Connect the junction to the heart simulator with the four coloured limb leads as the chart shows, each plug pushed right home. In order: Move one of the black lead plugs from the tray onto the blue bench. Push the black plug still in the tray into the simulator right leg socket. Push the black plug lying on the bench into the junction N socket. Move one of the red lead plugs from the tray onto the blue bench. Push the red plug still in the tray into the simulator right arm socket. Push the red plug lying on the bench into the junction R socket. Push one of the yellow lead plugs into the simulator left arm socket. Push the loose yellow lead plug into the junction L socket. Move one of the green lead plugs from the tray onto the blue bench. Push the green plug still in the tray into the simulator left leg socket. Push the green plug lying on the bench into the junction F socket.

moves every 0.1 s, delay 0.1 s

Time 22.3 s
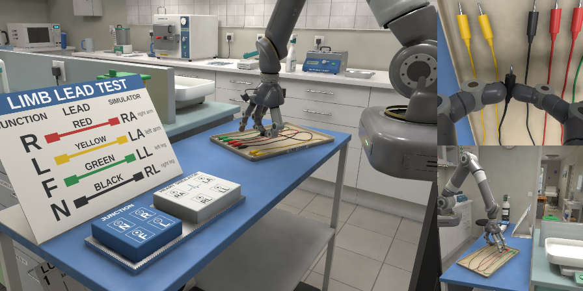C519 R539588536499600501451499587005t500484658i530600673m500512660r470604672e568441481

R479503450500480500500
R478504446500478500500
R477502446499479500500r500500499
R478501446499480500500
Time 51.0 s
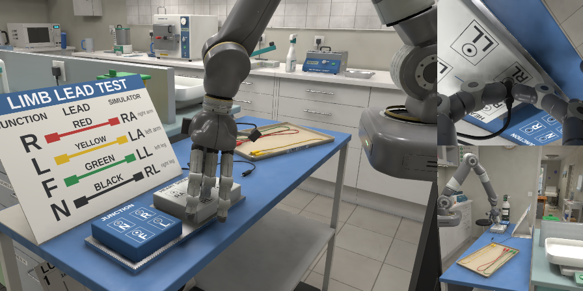C519 R493586426483598492515495401005t500484657i530594676m500512660r470595676e559439453

R501509500
hold
hold
R500503500t500513493m500478486
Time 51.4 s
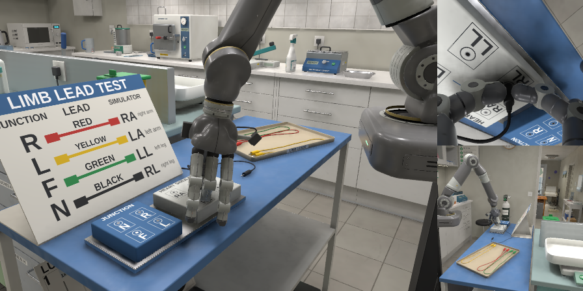C519 R493587426483598492515494401005t500484658i530594676m500512660r470595676e558439453

R500501500t500506497m500489494
R500498500t500499500m500499500
R500497500t500498500m500501500
R500498500t500497500m500503500
Rt500496500m500504500
Rt500492500i500510495m500510500r500510495
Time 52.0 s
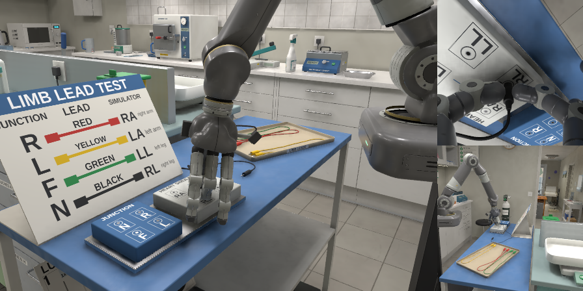C519 R493587426484598492515494401008t500482658i530594676m500513660r470595676e559439453

Rt500494500i500519489r500517491
Ri500520488r500517490
Rt500499500i500519488r500516490
Ri500513491r500513491
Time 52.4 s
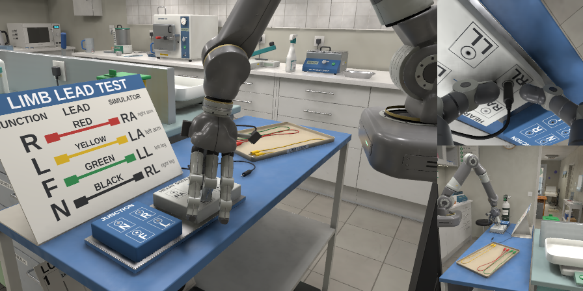C519 R493587426484598492515494401023t500475658i530610668m500522660r470609668e559439453

R500499500t500501500i500508494m500499500r500510492
R501492500i500503497r500505495
R503483501i500501498r500503497
R505472502i500502498
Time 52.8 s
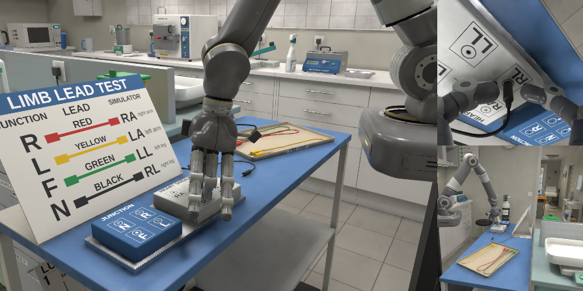C519 R493586426484598492515494401024t500475658i530624658m500522660r470622660e560438453

R506466504500502499500i500505496
R507468512501509499500
R507474522501516498500i500503497r500501500
R508477533500525497500
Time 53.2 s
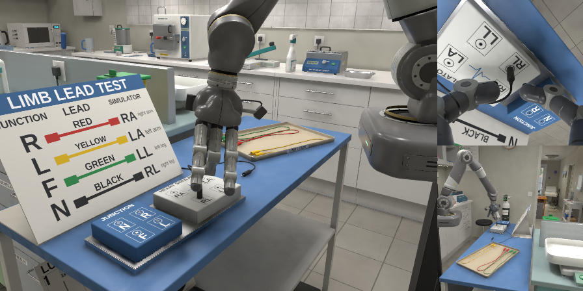C519 R495573428484598493512495401022t500476658i530624658m500522660r470624657e572432453

R508479544500533497500
R510483553500539496500
R511489559499544495500
R511497562499545495500
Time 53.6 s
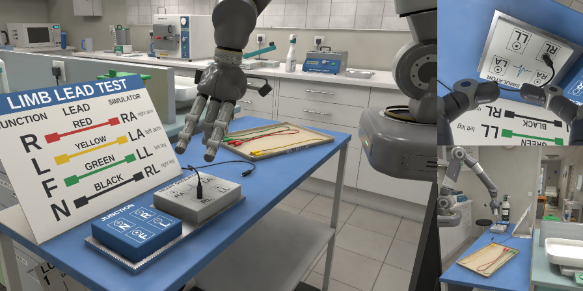C519 R499563448486599500462495408022t500476658i530625656m500522660r470625657e582429452

R511504562498545496500
R512512561498545496500
R512518560498544497500
R510521558498541498500
